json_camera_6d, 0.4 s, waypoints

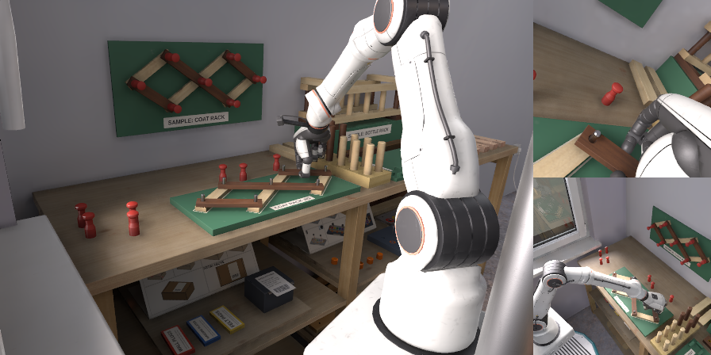R 113 -8 1280, -3 93 35, -7 -36 93, 15, tips 25 41 154, 25 90 157, 9 64 89, -14 61 79, -31 59 72. Base. Camera 444, 3 -94 -34
{"arm": {"position": [0.113, -0.008, 1.280], "rotation": [-0.997, 0.000, -0.080, -0.074, -0.356, 0.932], "gripper": 0.015, "thumb": [0.025, 0.041, 0.154], "index": [0.025, 0.090, 0.157], "middle": [0.009, 0.064, 0.089], "ring": [-0.014, 0.061, 0.079], "little": [-0.031, 0.059, 0.072]}, "base": [0.000, 0.000, 0.000]}

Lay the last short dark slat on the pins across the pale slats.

{"arm": {"position": [0.111, -0.029, 1.276], "rotation": [-0.997, 0.004, -0.079, -0.075, -0.356, 0.931], "gripper": 0.023, "thumb": [0.024, 0.035, 0.155], "index": [0.024, 0.097, 0.157], "middle": [0.009, 0.062, 0.098], "ring": [-0.014, 0.057, 0.086], "little": [-0.031, 0.057, 0.077]}, "base": [0.000, 0.000, 0.000]}
